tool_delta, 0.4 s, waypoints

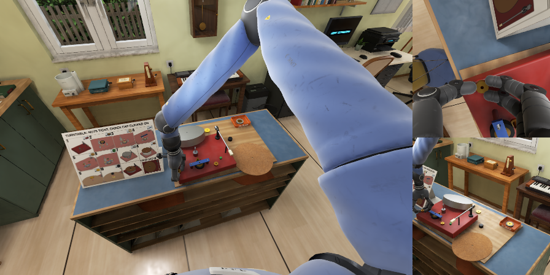R -145 759 475, 0 100 1, 8 -1 100, 14, tips 0 -20 158, 15 16 160, -15 16 160. Base. Head -7 46. Camera 1676, 0 72 69, 100 0 0

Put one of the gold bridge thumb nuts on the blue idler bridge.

R492505467500500500486t500503498i500496499m500497499 B500500500
